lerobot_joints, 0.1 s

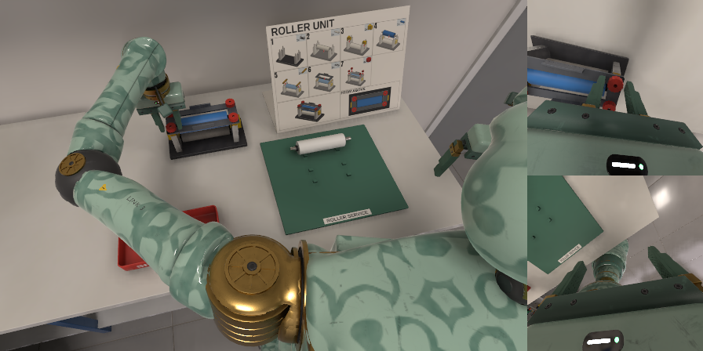R joints 108 49 -87 132 -115 115 -130, 350 -177 1067, 0 0 -100, -9 -100 0, 110. L joints 83 66 -73 73 120 -113 60, 507 509 978, 0 0 -100, -29 96 0, 35. Torso joints 329. Base. Camera -5 225 1584, 52 3 -85, 7 -100 0
{"right_j1.pos": 107.6, "right_j2.pos": 49.2, "right_j3.pos": -86.7, "right_j4.pos": 131.6, "right_j5.pos": -115.2, "right_j6.pos": 114.6, "right_j7.pos": -129.9, "right_grip.pos": 100, "left_j1.pos": 83.2, "left_j2.pos": 65.6, "left_j3.pos": -73.0, "left_j4.pos": 73.3, "left_j5.pos": 120.4, "left_j6.pos": -112.7, "left_j7.pos": 60.5, "left_grip.pos": 32, "t1.pos": 328.9, "forward.pos": 0.0, "left.pos": 0.0, "turn_left.pos": 0.0}

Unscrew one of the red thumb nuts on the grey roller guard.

{"right_j1.pos": 107.7, "right_j2.pos": 49.2, "right_j3.pos": -86.7, "right_j4.pos": 131.6, "right_j5.pos": -115.2, "right_j6.pos": 114.6, "right_j7.pos": -129.9, "right_grip.pos": 100, "left_j1.pos": 80.6, "left_j2.pos": 65.2, "left_j3.pos": -69.2, "left_j4.pos": 73.2, "left_j5.pos": 119.8, "left_j6.pos": -114.5, "left_j7.pos": 32.7, "left_grip.pos": 32, "t1.pos": 328.9, "forward.pos": 0.0, "left.pos": -0.1, "turn_left.pos": 0.0}
